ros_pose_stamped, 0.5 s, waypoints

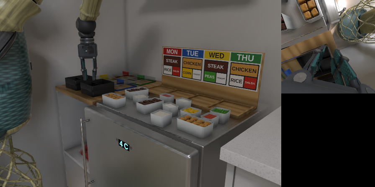R 462 85 105, 1 0 -100, -88 48 0, 28. Base. Camera 76 -925 315, 53 80 -27, 83 -56 -1
pose: {position: {x: 0.4616, y: 0.0850, z: 0.1045}, orientation: {x: -0.510, y: 0.860, z: -0.001, w: 0.003}}
gripper: {position: 0.0281}
base: {forward: 0.0000, left: 0.0000, turn_left: 0.000}

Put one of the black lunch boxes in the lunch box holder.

pose: {position: {x: 0.4883, y: 0.2626, z: 0.0967}, orientation: {x: -0.739, y: 0.674, z: -0.001, w: 0.002}}
base: {forward: 0.0001, left: 0.0000, turn_left: 0.000}
